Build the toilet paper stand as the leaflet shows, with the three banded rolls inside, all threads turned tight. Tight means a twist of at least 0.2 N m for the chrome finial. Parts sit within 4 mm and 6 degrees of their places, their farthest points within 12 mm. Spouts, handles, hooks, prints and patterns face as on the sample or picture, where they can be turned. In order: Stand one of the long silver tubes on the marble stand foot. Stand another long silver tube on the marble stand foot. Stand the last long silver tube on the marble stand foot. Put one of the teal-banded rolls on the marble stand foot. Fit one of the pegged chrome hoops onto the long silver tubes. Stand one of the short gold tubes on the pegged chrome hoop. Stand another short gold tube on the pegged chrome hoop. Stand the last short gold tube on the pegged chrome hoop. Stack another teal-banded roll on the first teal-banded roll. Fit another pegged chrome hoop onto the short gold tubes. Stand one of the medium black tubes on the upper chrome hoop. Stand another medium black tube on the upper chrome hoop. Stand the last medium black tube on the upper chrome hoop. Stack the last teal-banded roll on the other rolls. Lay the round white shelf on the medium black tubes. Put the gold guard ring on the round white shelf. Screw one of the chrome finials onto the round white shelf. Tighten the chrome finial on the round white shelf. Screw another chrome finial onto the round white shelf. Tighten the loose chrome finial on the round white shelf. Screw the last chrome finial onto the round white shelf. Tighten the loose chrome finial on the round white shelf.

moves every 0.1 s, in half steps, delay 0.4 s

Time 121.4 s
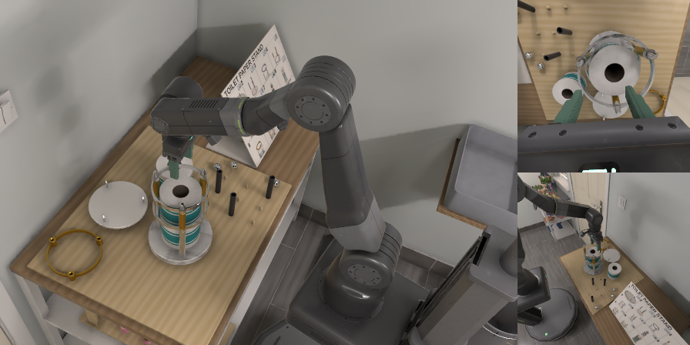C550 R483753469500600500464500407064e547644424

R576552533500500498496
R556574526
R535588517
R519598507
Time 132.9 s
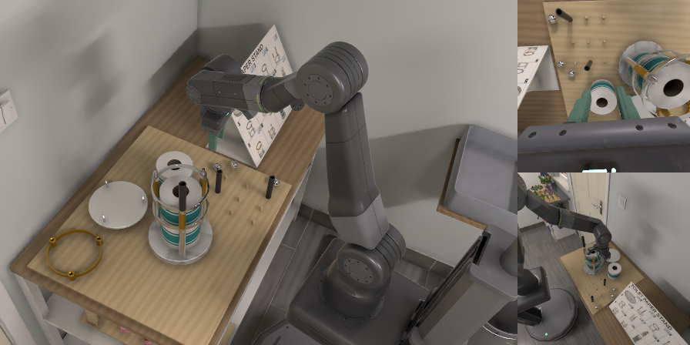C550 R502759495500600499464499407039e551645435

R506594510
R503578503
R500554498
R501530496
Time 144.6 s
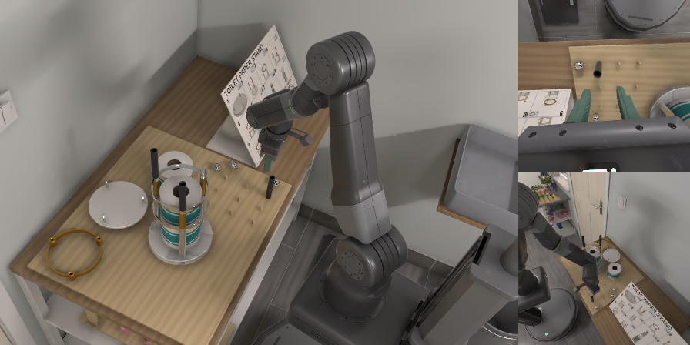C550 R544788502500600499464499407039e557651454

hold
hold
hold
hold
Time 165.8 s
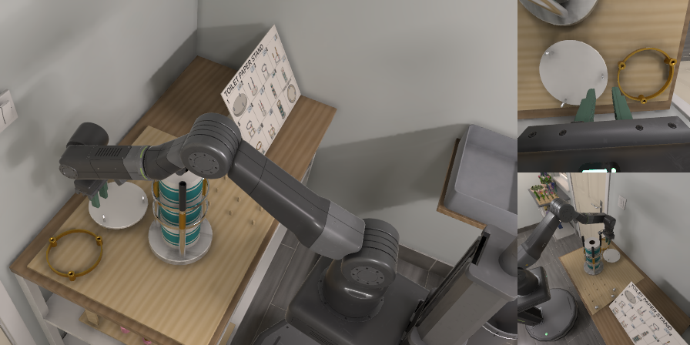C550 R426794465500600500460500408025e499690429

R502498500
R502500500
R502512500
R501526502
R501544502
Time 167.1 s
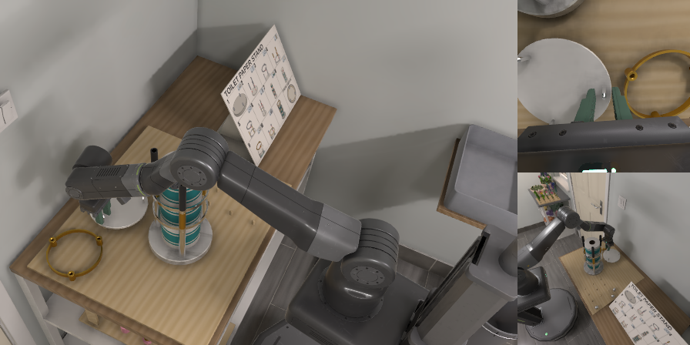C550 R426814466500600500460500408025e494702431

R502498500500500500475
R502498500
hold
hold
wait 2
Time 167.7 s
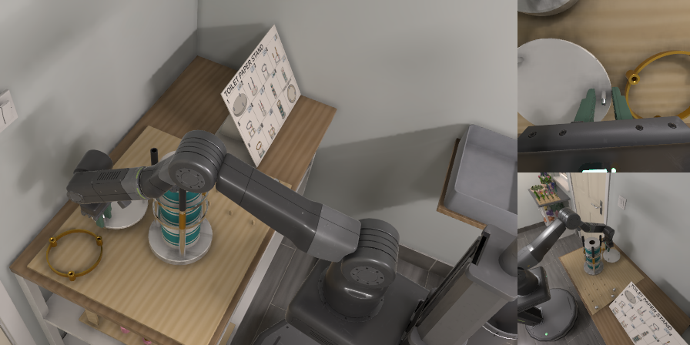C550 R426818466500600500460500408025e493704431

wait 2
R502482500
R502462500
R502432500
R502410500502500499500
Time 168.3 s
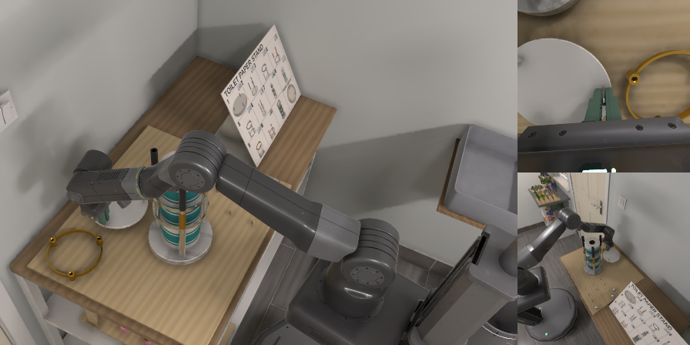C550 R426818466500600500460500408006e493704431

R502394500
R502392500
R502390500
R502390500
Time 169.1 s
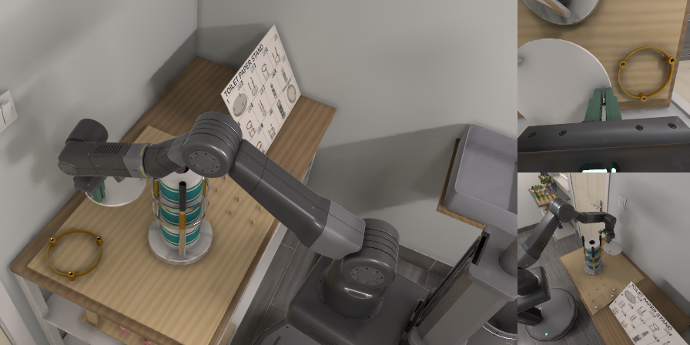C550 R426787466500600500460500408006e501687429

R502392500
R504392501
R510392500502504500500
R518394500502512500500
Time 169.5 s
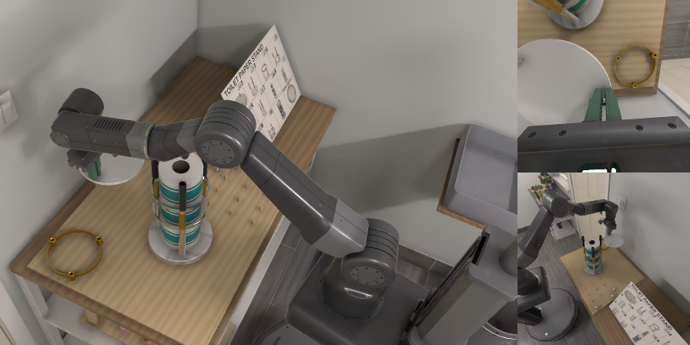C550 R426767465500600500460500408006e506678427

R537400499500524500500
R556412497500538500500
R577434496500554500500
R590456495500564500500
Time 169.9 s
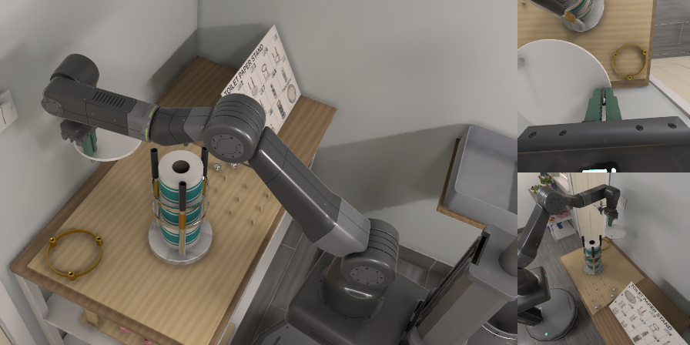C550 R426743466500600500459500409006e511672426

R596478496500568498500
R597494497500570498500
R596506496500570498500
R596510496500570498500
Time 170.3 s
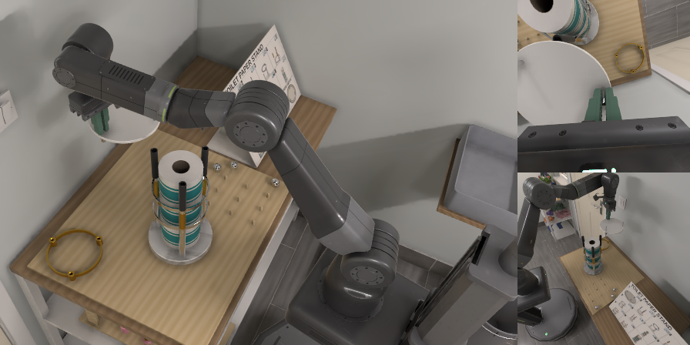C550 R438722465499600500434500424006e522660424

R596512496500568498500
R594512496500566498500
R581510495500560498500
R567506496500550498500
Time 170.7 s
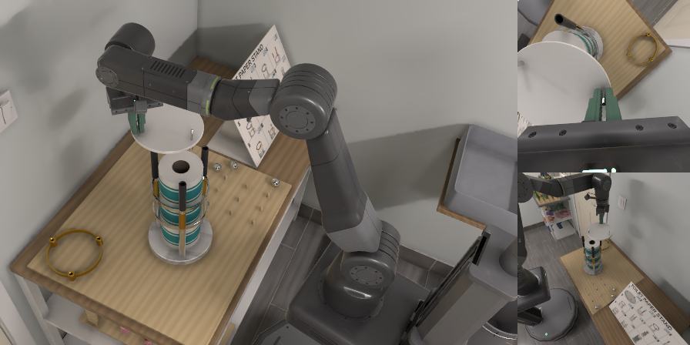C550 R459720464499600500405499468006e540647421

R548504497500534498500
R533502498500522500500
R517500498500512500500
R506498499499502498500
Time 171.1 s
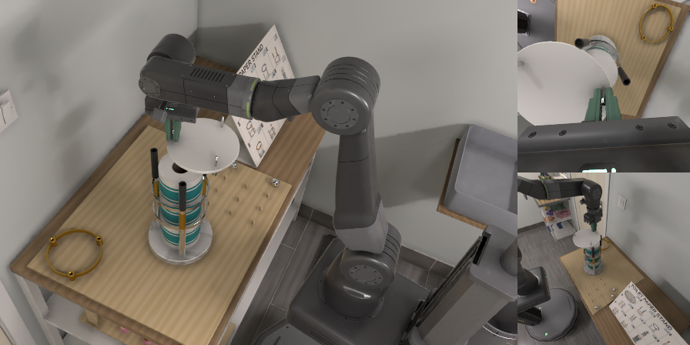C550 R478724463499600500402499518006e555640417

hold
hold
R489498502500502498500
R472498504
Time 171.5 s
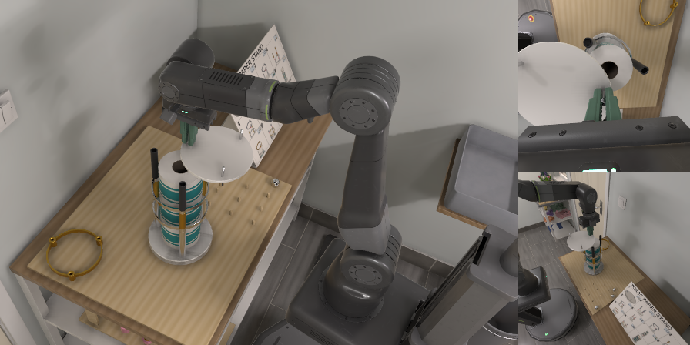C550 R485725463499600501407499536006e561637416

R453500509498502500500
R437502514498504500500
R430504516500504500500
R433504515500504500500
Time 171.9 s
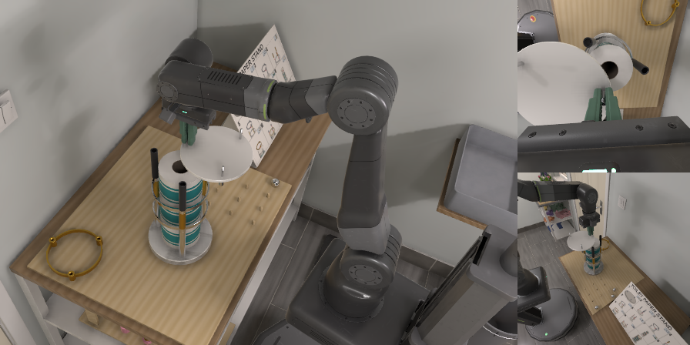C550 R485725463500600500407500536006e559638416

R454510510
R476520505500502500500
R493520502
R500516500
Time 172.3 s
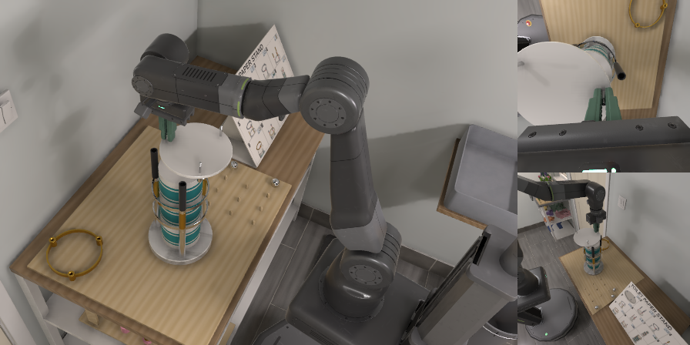C550 R471726466500600500408500539006e548643420

R504512499
R504514499
R502516500
R502518499
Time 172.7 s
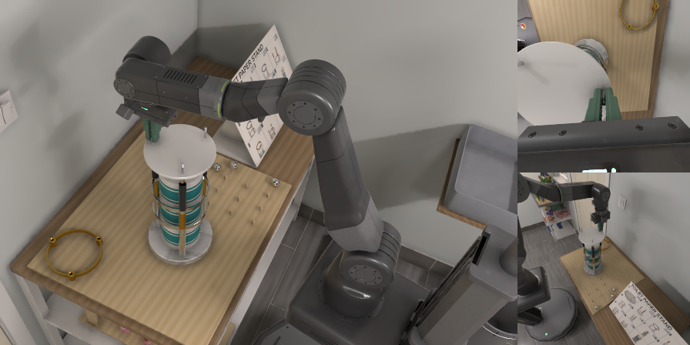C550 R464729467500600500409500540006e541647422

R502522499
R502526500
R500522500
hold
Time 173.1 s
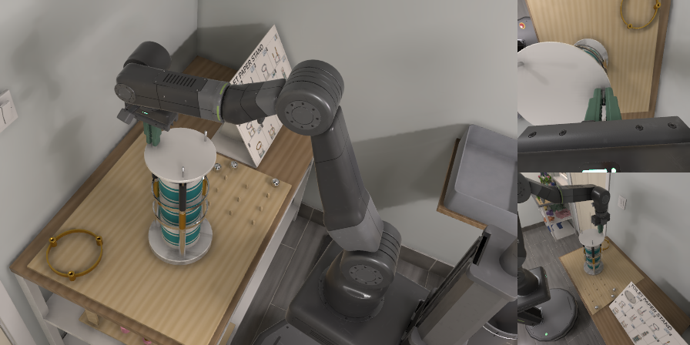C550 R464733468500600500409500540006e540647423

hold
hold
R502502499
R502500499500500500517
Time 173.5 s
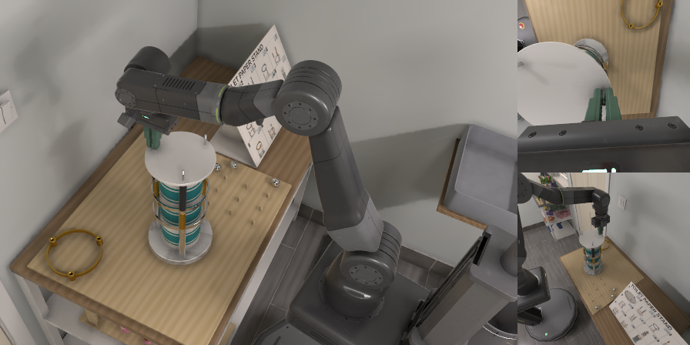C550 R464736468500600500409501541006e539648423

R502498499
hold
hold
R502496499
R502482499
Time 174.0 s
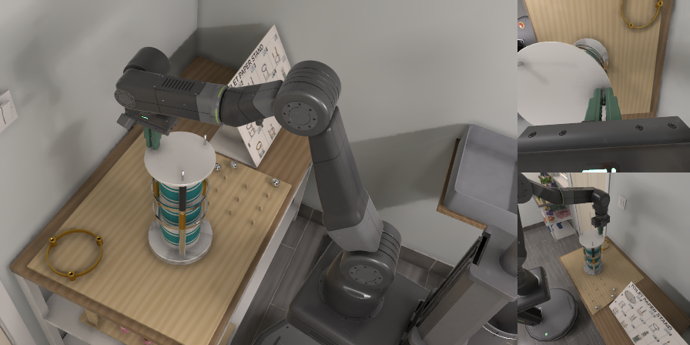C550 R464736468501600500409501541006e539648423

R504468499
R506454499
R511448498500500500490
R531464489
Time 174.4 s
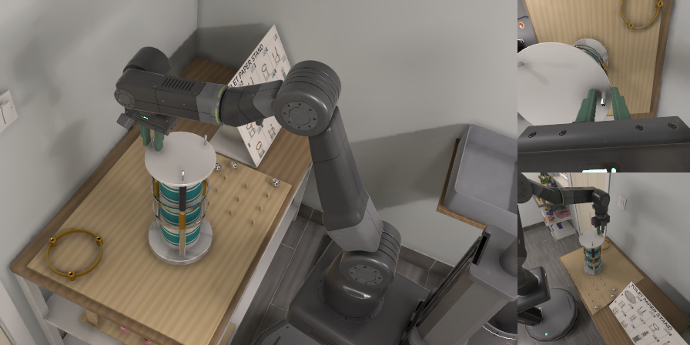C550 R464736467501600500409501540023e539648423

R552486480500500502478
R568498473
R570504474
R549524483
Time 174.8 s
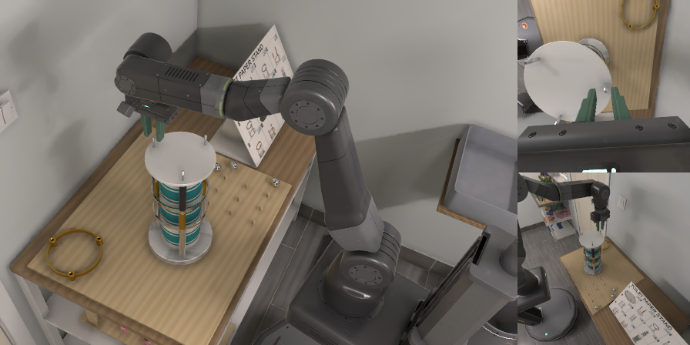C550 R465726467501600500409500540023e542646422

R525542492
R509548498
R502542499
R502532499
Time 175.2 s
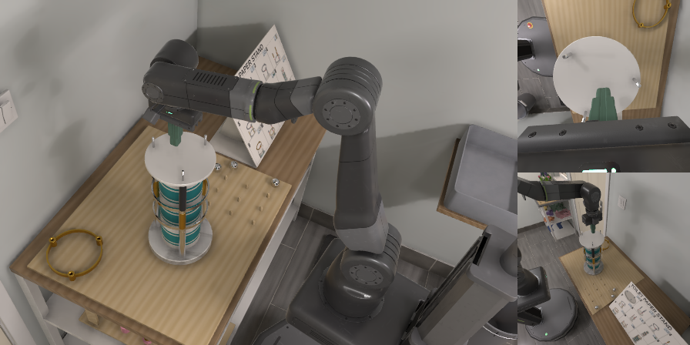C550 R479726462499600500409500540000e554640417

R502522499
R502522499
R502530499
hold
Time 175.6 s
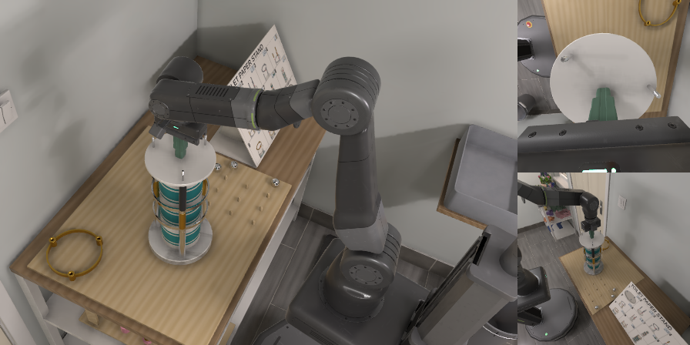C550 R481736461500600500409500540000e554640418

R502532499
hold
hold
R502516499
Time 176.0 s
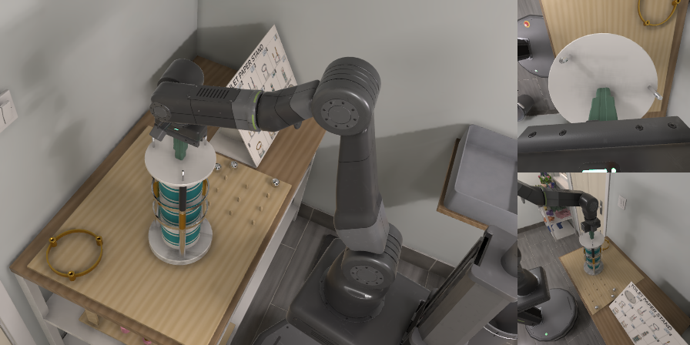C550 R481737461499600500409499540000e553640418

R502496499
R499464498
R490432491500500500510
R468434480502500500507
R443458470502500500509
R425492461500500500500
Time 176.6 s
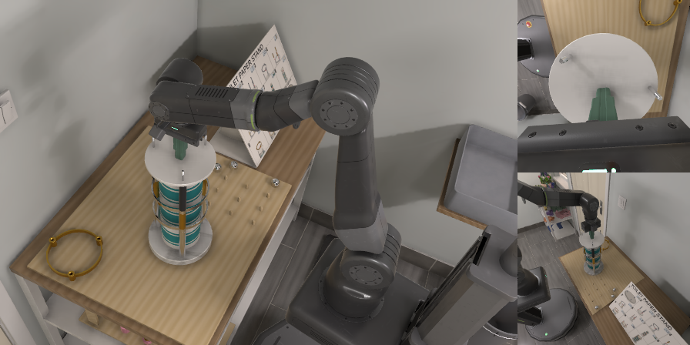C550 R481736461500600500409500540000e554640418

R416516457498500500503
R412526456
R412528454500502502505
R414530455
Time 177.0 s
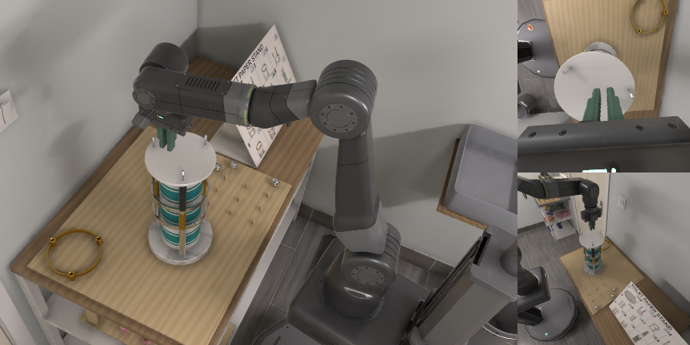C550 R474725457500600501409500540009e552640416

R416534455500500502504
R422544458
R427554462
R438566469
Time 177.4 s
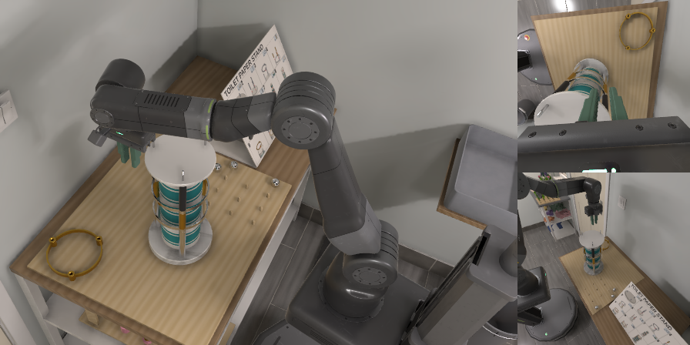C550 R451730447500600500409500541017e537648415

R450580476500500502503
R465590481
R480596489
R491598496
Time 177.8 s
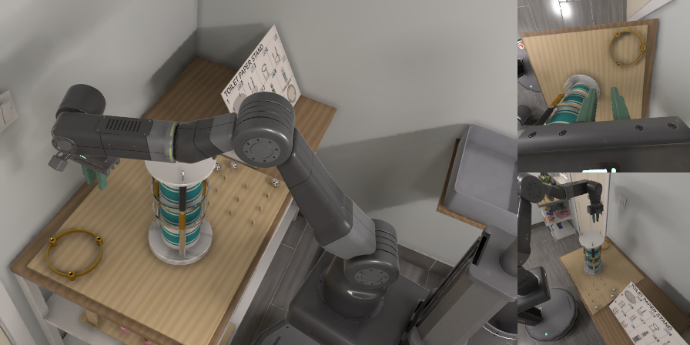C550 R434741438500600500409500541021e522658412

R498600500
R502602500
R504602501
R504600501
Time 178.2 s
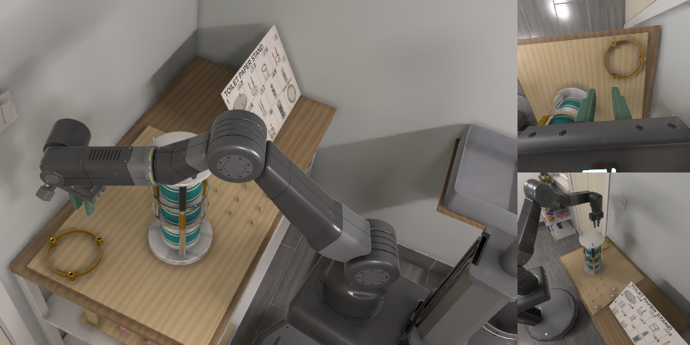C550 R427762434500600500409500541024e511668411

R502600500
R502594500
R502586500
R502564500
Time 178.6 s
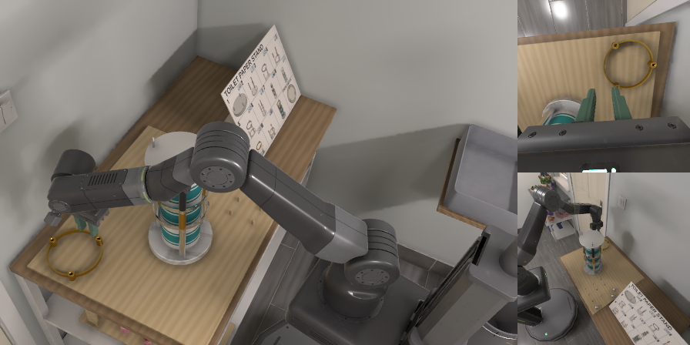C550 R426785434500600500409500541024e504677411

R502540500
R504516501
hold
R502498500
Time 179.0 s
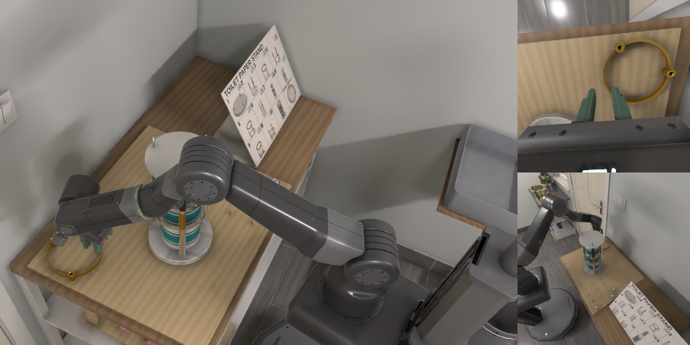C550 R426805434500600500409500541024e497688412

hold
R502500500
R502510500
R501522502
R501538504
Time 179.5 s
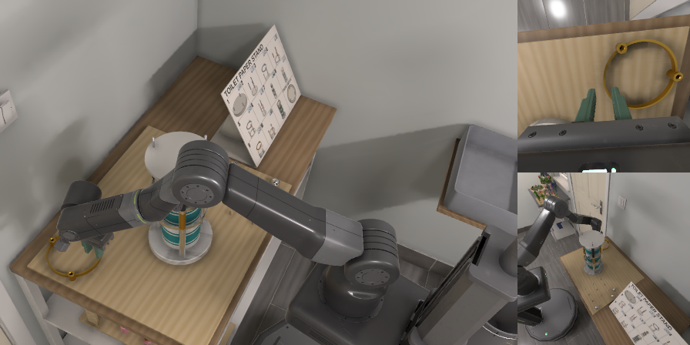C550 R426809434500600500409500541024e495691412

R501550504
R501552502
R502544500
R502532500
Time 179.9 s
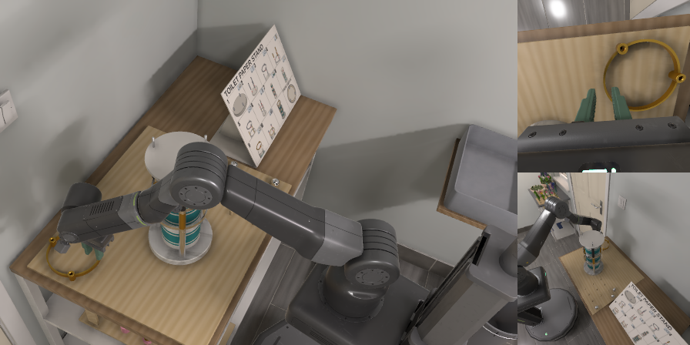C550 R426812434500600500409500541024e494693412

R504522501
R502510500
hold
hold
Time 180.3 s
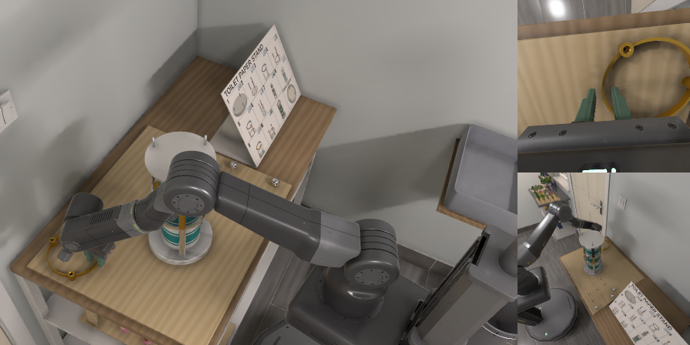C550 R426822435500600500409500541024e491701413

R504498501500500500476
hold
R502498500
hold
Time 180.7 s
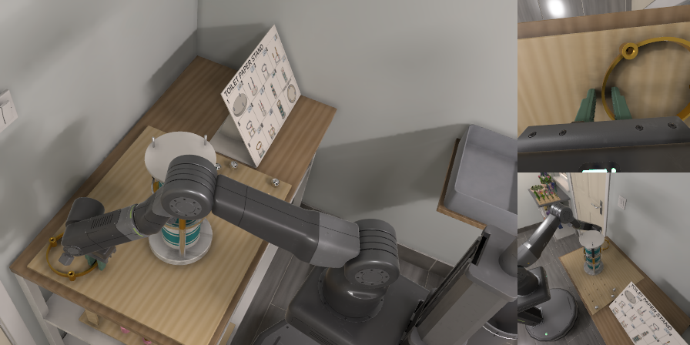C550 R426826435500600500409500541024e490703413

hold
hold
hold
hold
R502482500
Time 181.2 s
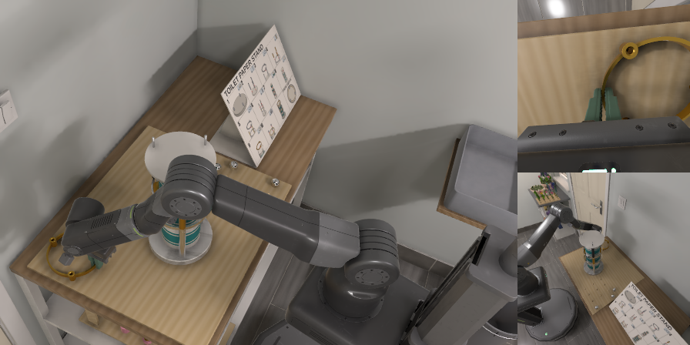C550 R426826435500600500409500541005e490703413

R502460500
R502432500
R502412500
R502398500
R502392500
R502390500
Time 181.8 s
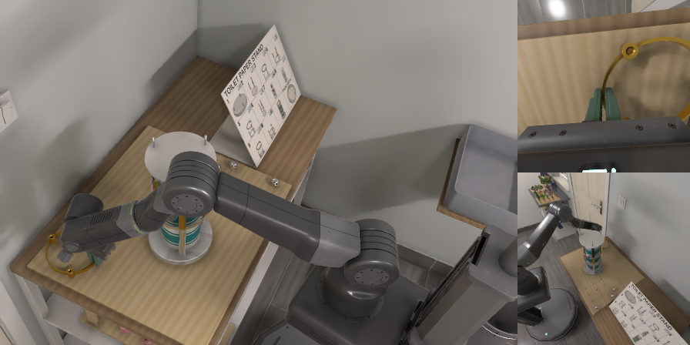C550 R426820435500600500409500541005e491700413

R502390500
R502390500
R504392501
R504392501
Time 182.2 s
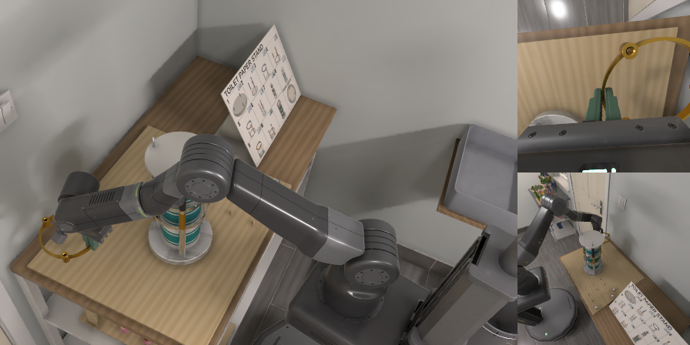C550 R426798435500600500409500541005e498687412

R502392500
R502390500
R504390501
R504392501
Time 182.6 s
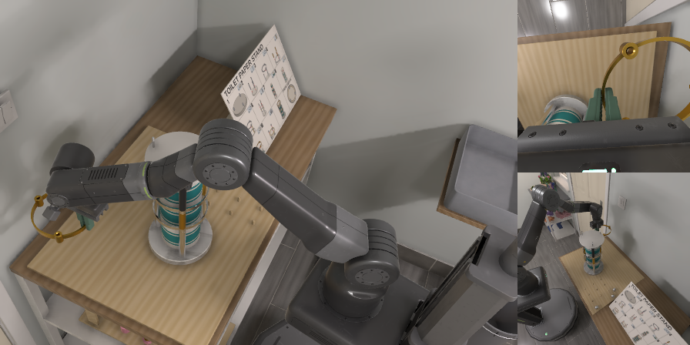C550 R426778435500600500409500541005e505675412

R508392502
R519394505
R533398508
R554410515
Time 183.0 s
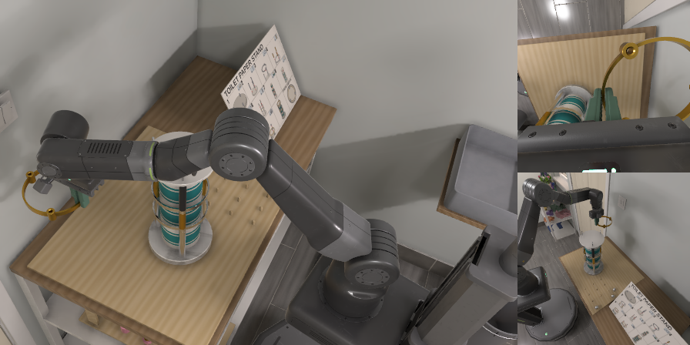C550 R426751435500600500409500541005e512667411

R571426521502498500500
R589448525
R599468526500498500500
R605484527500496500500
